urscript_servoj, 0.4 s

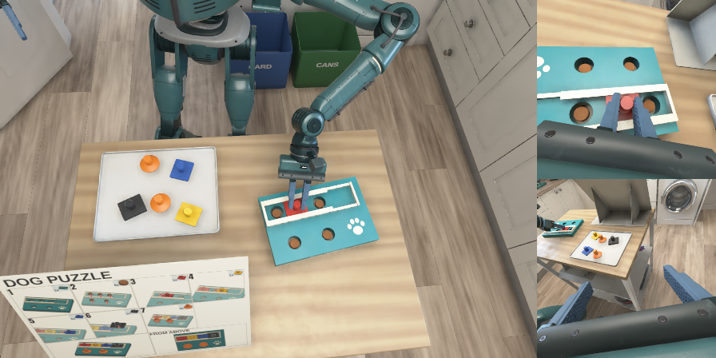R joints -32 42 74 131 -69 88 -31, 288 -392 243, 68 53 -51, 62 -79 0, 110. L joints 81 72 -103 113 -147 45 71, 531 339 59, 71 2 -70, 3 -100 0, 20. Torso joints 372. Base. Camera 833 237 876, -41 3 -91, -8 99 7
servoj([-0.5574, 0.7315, 1.2959, 2.2826, -1.2109, 1.5289, -0.5339]) # right
rq_move(0) # right
servoj([1.4150, 1.2485, -1.8033, 1.9715, -2.5627, 0.7892, 1.2332]) # left
rq_move(208) # left
set_torso([0.372])
set_base([0.000, 0.000, 0.0000])

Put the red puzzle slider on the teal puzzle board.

servoj([-0.5572, 0.7310, 1.2947, 2.2827, -1.2116, 1.5283, -0.5347]) # right
servoj([1.3870, 1.1073, -1.7635, 1.9517, -2.5863, 0.8942, 1.3094]) # left
rq_move(254) # left
set_base([0.000, 0.000, 0.0001])
